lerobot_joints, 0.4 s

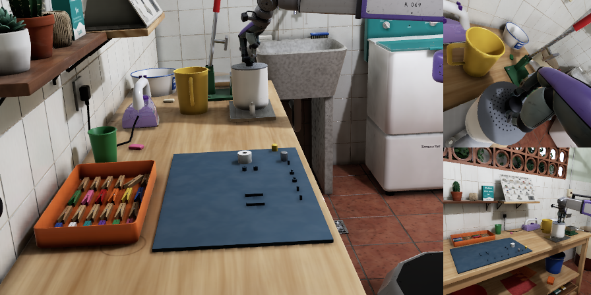R joints 48 94 152 -25 -67 47, 485 -581 190, 1 1 -100, -1 -100 -1, 23, tips 15 26 122, 24 63 123, 6 65 123, -8 31 74, -17 31 66. Torso joints 687. Base. Camera 1528 1010 513, -47 -82 -32, -86 51 -6
{"j1.pos": 48.3, "j2.pos": 94.1, "j3.pos": 151.8, "j4.pos": -25.3, "j5.pos": -67.4, "j6.pos": 46.8, "grip.pos": 25, "thumb_x.pos": 15.1, "thumb_y.pos": 26.0, "thumb_z.pos": 121.9, "index_x.pos": 24.1, "index_y.pos": 63.3, "index_z.pos": 123.0, "middle_x.pos": 6.2, "middle_y.pos": 65.2, "middle_z.pos": 122.8, "ring_x.pos": -8.1, "ring_y.pos": 30.6, "ring_z.pos": 74.3, "little_x.pos": -17.2, "little_y.pos": 31.0, "little_z.pos": 65.9, "t1.pos": 686.6, "forward.pos": 0.0, "left.pos": 0.0, "turn_left.pos": 0.0}

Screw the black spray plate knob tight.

{"j1.pos": 44.4, "j2.pos": 93.6, "j3.pos": 240.9, "j4.pos": -36.8, "j5.pos": -99.2, "j6.pos": 96.1, "grip.pos": 9, "thumb_x.pos": 15.7, "thumb_y.pos": 34.6, "thumb_z.pos": 119.5, "index_x.pos": 23.3, "index_y.pos": 58.6, "index_z.pos": 121.4, "middle_x.pos": 6.0, "middle_y.pos": 60.7, "middle_z.pos": 120.7, "ring_x.pos": -8.0, "ring_y.pos": 29.6, "ring_z.pos": 71.2, "little_x.pos": -15.6, "little_y.pos": 31.1, "little_z.pos": 61.8, "t1.pos": 686.7, "forward.pos": -0.3, "left.pos": -0.1, "turn_left.pos": 0.0}
